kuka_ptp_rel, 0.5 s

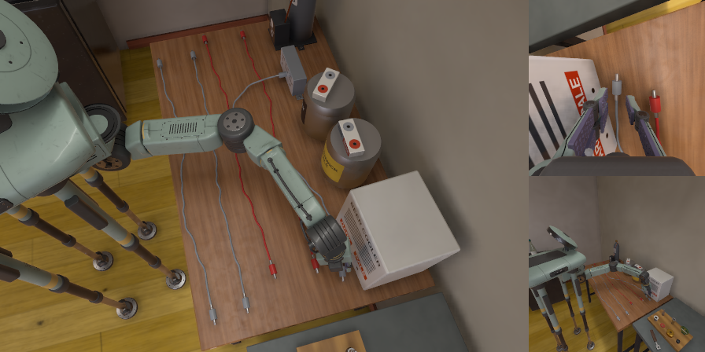R joints 27 98 88 68 -84 -85 27, 577 -602 61, 21 -19 -96, -81 51 -28, 29. Torso joints 550. Base. Camera 279 -676 1100, 24 36 -90, 82 -57 -1

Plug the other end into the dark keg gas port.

PTP_REL {A1 0.61, A2 -1.88, A3 2.59, A4 -1.89, A5 0.26, A6 3.19, A7 1.78}
GRIP(25.6)
